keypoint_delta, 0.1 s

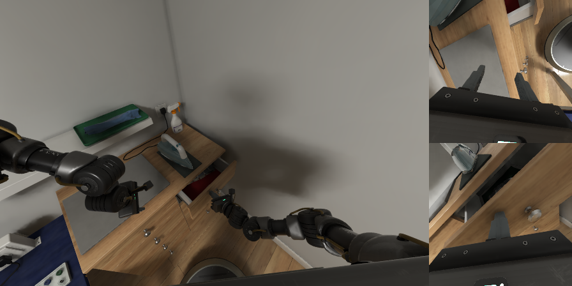R -18 770 370, -59 37 72, 80 39 45, 0. L -305 577 252, -5 92 38, 27 38 -88, 66. Base. Head -5 45. Camera 1575, 0 71 71, 100 0 0

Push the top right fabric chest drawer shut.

R475501526502506498502506498 L498501503501501499501501499 B500500500 E499500
